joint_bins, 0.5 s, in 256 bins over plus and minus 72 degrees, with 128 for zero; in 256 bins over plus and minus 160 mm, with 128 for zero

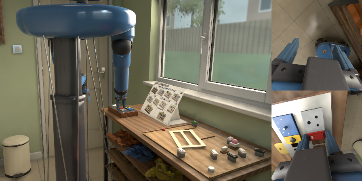R joints -24 32 65 0 -97 153, 579 8 61, 0 0 -100, -78 63 0, 46. L joints 16 20 87 0 -108 -16, 536 350 76, 0 0 -100, 0 -100 0, 94. Torso joints 681. Base. Camera -1073 -730 548, 92 34 -18, 35 -94 2

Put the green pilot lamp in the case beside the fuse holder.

128 128 133 128 123 127 149 128 128 128 128 128 128 255 128 128 128 128
